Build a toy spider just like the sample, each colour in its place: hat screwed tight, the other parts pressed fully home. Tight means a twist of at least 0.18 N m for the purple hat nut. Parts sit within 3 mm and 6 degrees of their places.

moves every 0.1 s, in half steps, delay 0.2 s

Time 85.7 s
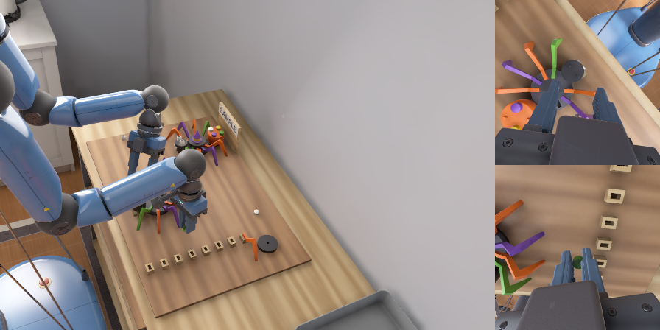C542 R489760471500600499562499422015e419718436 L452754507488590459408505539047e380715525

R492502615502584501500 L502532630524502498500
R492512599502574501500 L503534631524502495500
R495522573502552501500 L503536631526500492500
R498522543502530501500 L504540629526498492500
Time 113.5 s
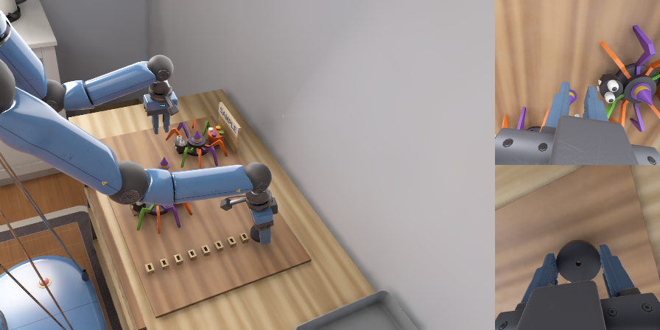C542 R540767475520598506525501403058e455699445 L459755561500600500593500538023e385713534

R381482542
R381486542
R381486542
R380488544
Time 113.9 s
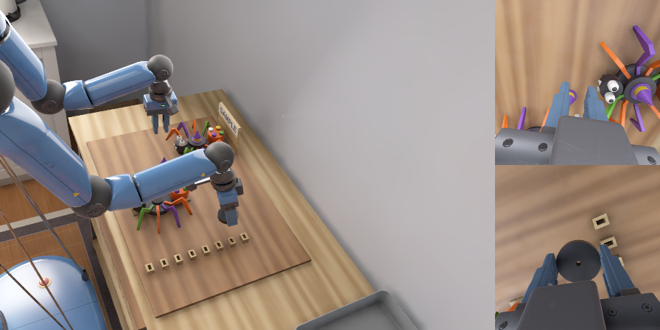C542 R511760485520598506525500403058e430713443 L459755561500600500593500538023e385713534

R380492544
R381496542
R383500544
R395510539
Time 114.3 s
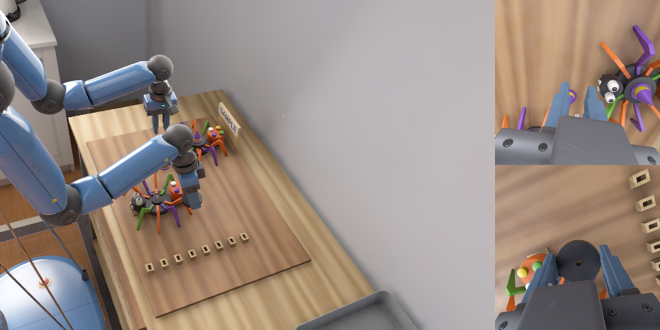C542 R488758494520598506525500403058e418717441 L459755561500600500593500538023e385713534

R415522532
R444530521
R472532512
R489524503
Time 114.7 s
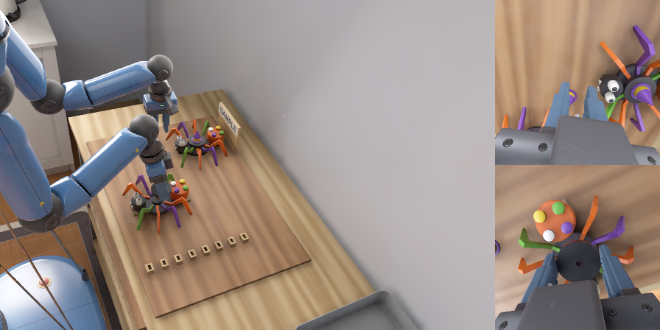C542 R467760501520598505525500403058e408719436 L458755561500600500593500538023e385713534

R497512501
hold
hold
hold
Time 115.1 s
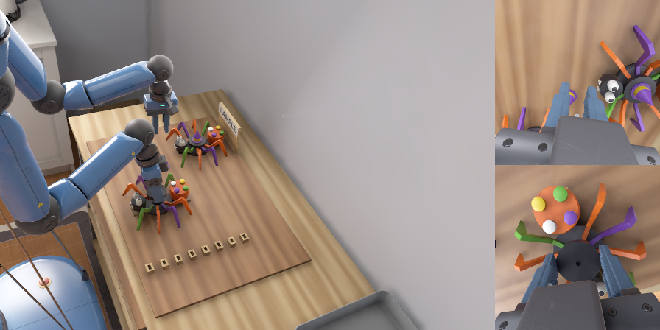C542 R465764502519598506525501403058e407719435 L459755561500600500593500538023e385713534

R502504501
R502508501
R502510501
R500512500
R500512500
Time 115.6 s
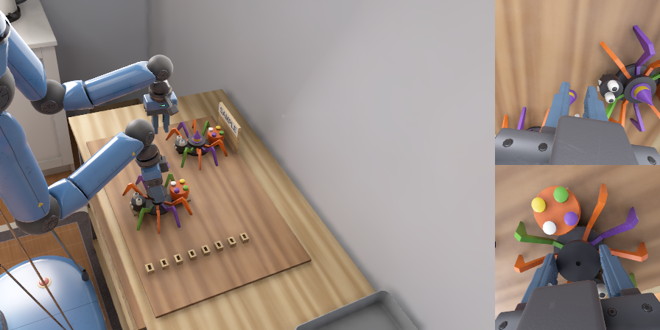C542 R465765502519598506525501403058e407719435 L459755561500600500593500538023e385713534

R498512499
hold
hold
hold
